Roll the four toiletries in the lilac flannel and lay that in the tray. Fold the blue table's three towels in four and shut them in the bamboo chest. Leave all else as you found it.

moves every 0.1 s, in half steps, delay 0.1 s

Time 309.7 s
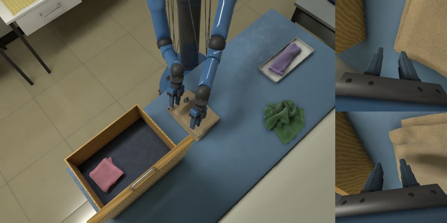C564 R486877441488587451570542558039e472856541 L514877407481587454568546557037e549824510

R502500501500500500508 L500498500500500500510
R520500518502500499500 L518498517504502499500
R548500544503500497516 L548500544509502496519
R568500562504498495500 L568502562511502497500
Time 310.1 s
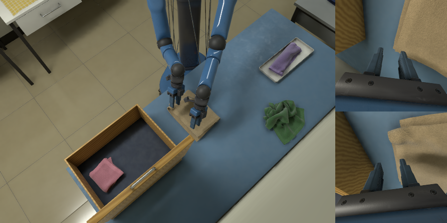C564 R487877442488587452570542558039e473856541 L516877408481587455569544557037e550826511

R571502565504500495508 L571504565511502497516
R570510563505500495500 L569510565512502495500
R566518560506500493505 L568518562512502495505
R565524557507500491500 L565524559510502494500
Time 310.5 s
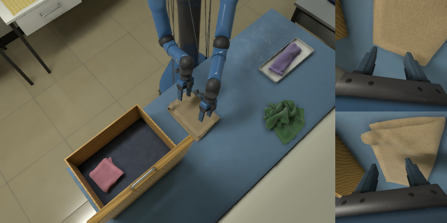C564 R503878456491589454571538559061e475858548 L531878422483591463571538560061e558838520

R563526557507500491500 L563526557510502494500
R547518542505500495500 L547520542
R521508520 L522508518504500499500
hold
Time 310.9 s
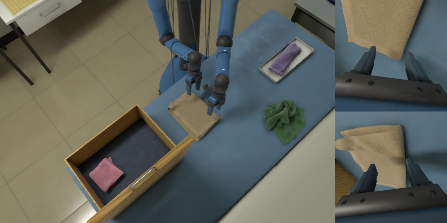C564 R516883467496591458573532561066e476859553 L544883433485594469573532561066e563845529

L498500499
hold
hold
R499520498 L499522498
